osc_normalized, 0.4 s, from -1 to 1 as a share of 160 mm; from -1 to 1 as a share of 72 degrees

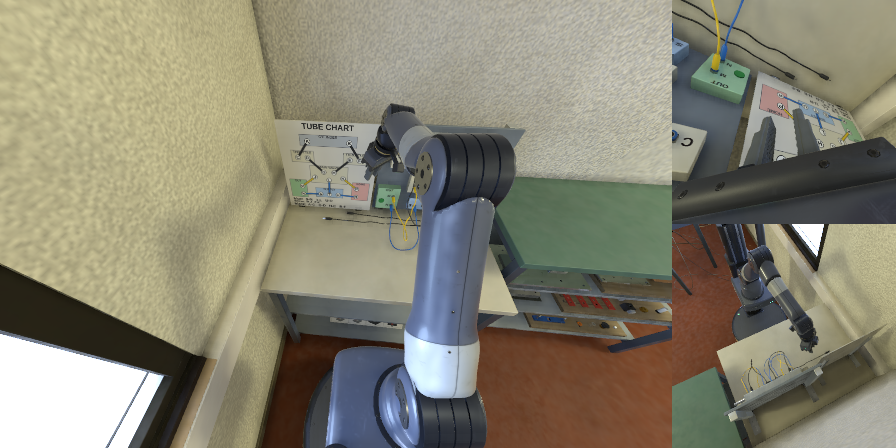R 665 112 1021, 26 19 -95, -71 70 -5, 24. Camera 19 162 1486, 66 7 -75, 11 -99 0

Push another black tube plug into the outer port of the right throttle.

[0.012, 0.370, -0.609, 0.085, -0.076, 0.257, 0.56]
